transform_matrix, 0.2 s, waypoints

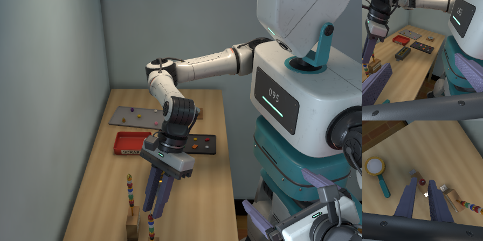R 492 64 1018, 33 17 -93, 45 -89 0, 23. L 279 258 1180, -6 -95 -32, -96 -4 29, 128. Base. Camera 677 799 1780, -28 -79 -55, -94 34 -1
right matrix: 0.827 0.453 0.334 0.492 0.421 -0.891 0.167 0.064 0.373 0.003 -0.928 1.018; gripper: 0.023
left matrix: 0.283 -0.957 -0.057 0.279 -0.321 -0.039 -0.946 0.258 0.904 0.286 -0.318 1.180; gripper: 0.128
base: 0.000 0.000 0.000

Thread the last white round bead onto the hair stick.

right matrix: 0.830 0.445 0.335 0.463 0.414 -0.895 0.164 0.040 0.373 0.003 -0.928 1.032; gripper: 0.020
left matrix: 0.283 -0.957 -0.056 0.279 -0.321 -0.039 -0.946 0.258 0.904 0.286 -0.319 1.180
